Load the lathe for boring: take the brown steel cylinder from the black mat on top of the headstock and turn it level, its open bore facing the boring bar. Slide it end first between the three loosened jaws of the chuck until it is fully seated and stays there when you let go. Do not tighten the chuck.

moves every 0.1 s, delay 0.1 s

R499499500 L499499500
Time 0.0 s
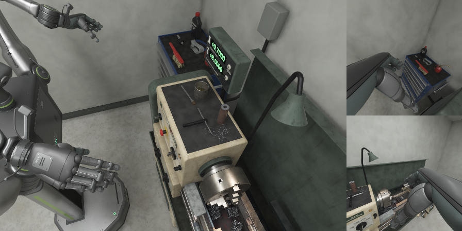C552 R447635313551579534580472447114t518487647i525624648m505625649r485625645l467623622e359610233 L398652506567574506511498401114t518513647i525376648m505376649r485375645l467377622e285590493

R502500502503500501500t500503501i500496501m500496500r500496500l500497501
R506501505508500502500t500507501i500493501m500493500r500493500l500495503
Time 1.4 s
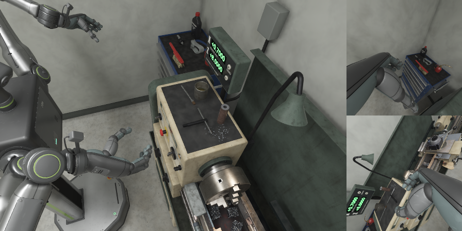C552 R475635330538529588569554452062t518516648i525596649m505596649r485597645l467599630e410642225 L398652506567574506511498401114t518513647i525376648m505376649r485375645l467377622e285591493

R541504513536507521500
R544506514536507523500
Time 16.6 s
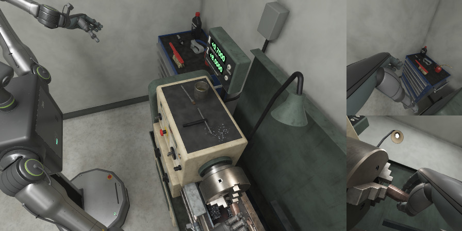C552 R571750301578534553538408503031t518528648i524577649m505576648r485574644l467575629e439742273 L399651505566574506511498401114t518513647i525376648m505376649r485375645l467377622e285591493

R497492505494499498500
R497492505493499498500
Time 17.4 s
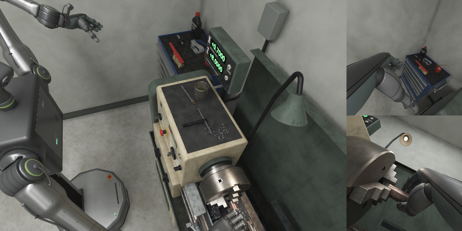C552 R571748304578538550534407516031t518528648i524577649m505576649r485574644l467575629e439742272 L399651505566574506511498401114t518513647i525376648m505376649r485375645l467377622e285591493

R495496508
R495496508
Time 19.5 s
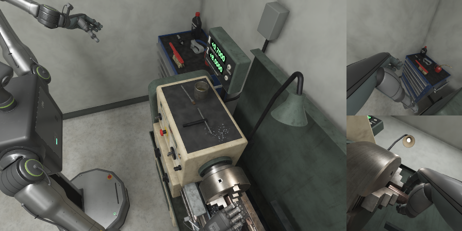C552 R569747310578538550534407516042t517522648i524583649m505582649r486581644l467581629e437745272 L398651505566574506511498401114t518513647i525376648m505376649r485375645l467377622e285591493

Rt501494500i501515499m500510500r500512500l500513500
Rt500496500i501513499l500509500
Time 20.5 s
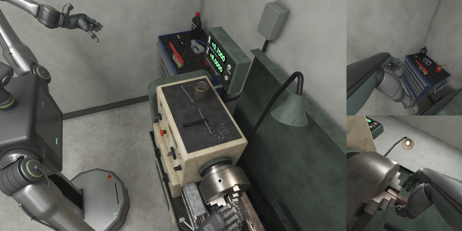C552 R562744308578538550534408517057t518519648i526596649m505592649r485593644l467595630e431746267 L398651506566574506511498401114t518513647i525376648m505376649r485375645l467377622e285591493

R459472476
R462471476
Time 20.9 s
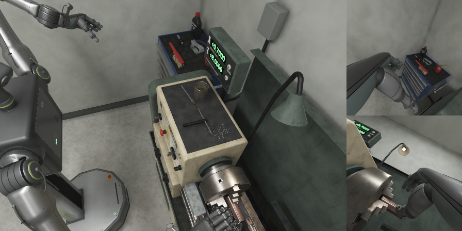C552 R547734299578538550534408517056t518519648i526593649m505592649r485593644l467595630e416742248 L398651505567574506511498401114t518513647i525376648m505376649r485375645l467377622e285591493

R481483487
R487489492
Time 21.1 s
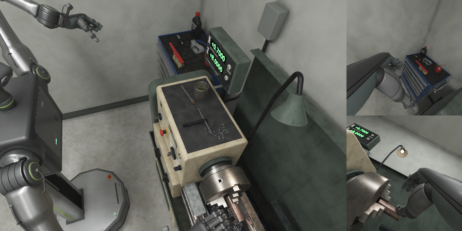C552 R544731296578538550534408517056t518519648i526593649m505592649r485593644l467595630e415740246 L398651505567574506511498401114t518513647i525376648m505376649r485375645l467377622e285591493

L498500501
R496497499
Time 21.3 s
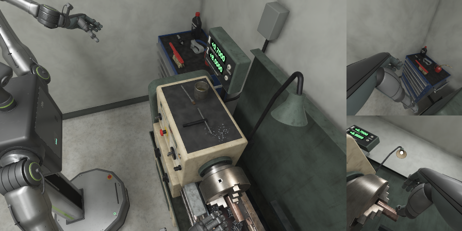C552 R543730295578538550534408517056t518519648i526593649m505592649r485593644l467595630e413738242 L398651506566574506511498401114t518513647i525376648m505376649r485375645l467377622e285591493

R498498500
hold
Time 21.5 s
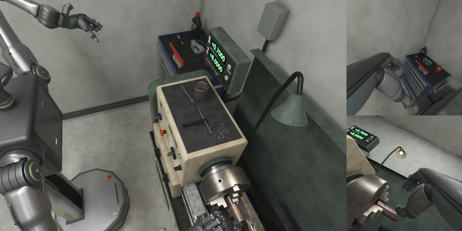C552 R542730295578538550534408517056t518519648i526593649m505592649r485593644l467595630e412738242 L398652506566574506511498401114t518513647i525376648m505376649r485375645l467377622e285591493

hold
hold
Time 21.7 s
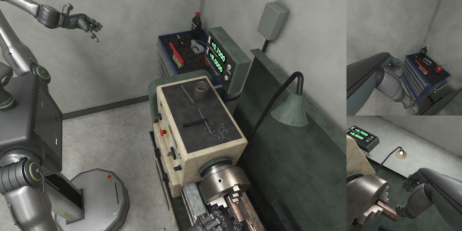C552 R542730295578538550534407517056t518519648i526593649m505592649r485593644l467595630e412738242 L398652506566574506511498401114t518513647i525376648m505376649r485375645l467377622e285591493

hold
R499499500
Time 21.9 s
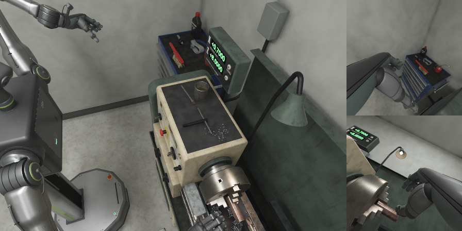C552 R542730295578538550534407517056t518519648i526593649m505592649r485593644l467595630e412738242 L398651506566574506511498401114t518513647i525376648m505376649r485375645l467377622e285591493

hold
R499499500
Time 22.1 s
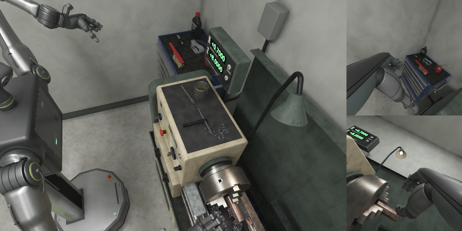C552 R542730295578538550534407517056t518519648i526593649m505592649r485593644l467595630e412738242 L398652506566574506511498401114t518513647i525376648m505376649r485375645l467377622e285591493

hold
hold
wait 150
done
